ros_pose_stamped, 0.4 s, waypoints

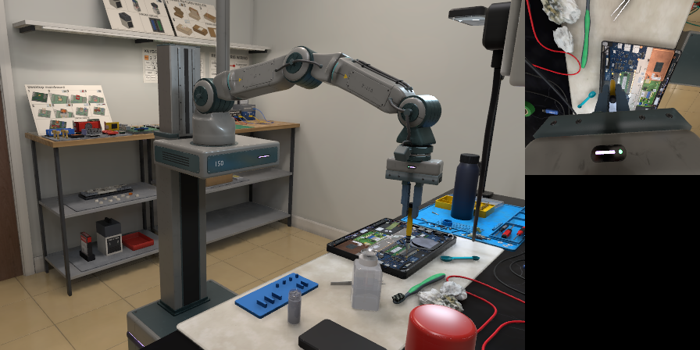R 773 3 131, 2 1 -100, -98 -21 -2, 10. Base. Camera 1150 -848 409, -69 69 -23, 70 71 2
pose: {position: {x: 0.7730, y: 0.0031, z: 0.1308}, orientation: {x: -0.777, y: 0.630, z: -0.004, w: 0.009}}
gripper: {position: 0.0104}
base: {forward: 0.0000, left: 0.0000, turn_left: 0.000}

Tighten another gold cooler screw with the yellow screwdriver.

pose: {position: {x: 0.7701, y: 0.0040, z: 0.1285}, orientation: {x: -0.430, y: 0.903, z: -0.003, w: 0.006}}
gripper: {position: 0.0000}
